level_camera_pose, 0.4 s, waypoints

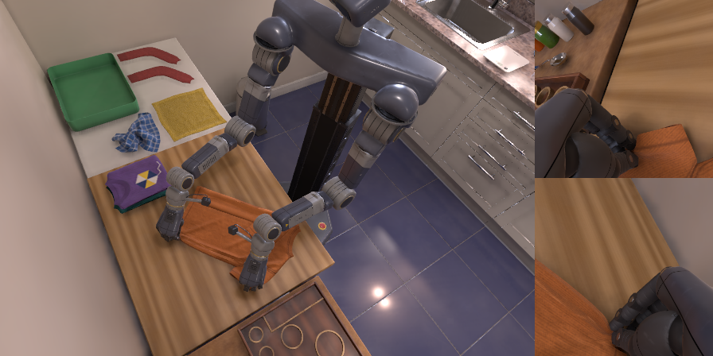R -213 1127 463, 0 100 0, -31 0 -95, 0, tips 13 42 124, 21 51 126, 2 49 126, -13 47 122, -27 49 109. L 42 1119 309, 0 100 0, 31 0 95, 0, tips 15 -41 125, 22 -52 126, 5 -51 126, -13 -47 122, -28 -49 109. Base. Camera 1945, 8 84 54, 100 -10 0
R447782366500600500469500405000t500500500i500500500m500500500r500500500l500500500 L511780327500600500531500595000t500500500i500500500m500500500r500500500l500500500 B500500500

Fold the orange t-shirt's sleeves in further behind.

R447779367500600500469500405000t506532483i498481491m503489494r500501500l500501500 L511773329t505465481i497521490m500510495
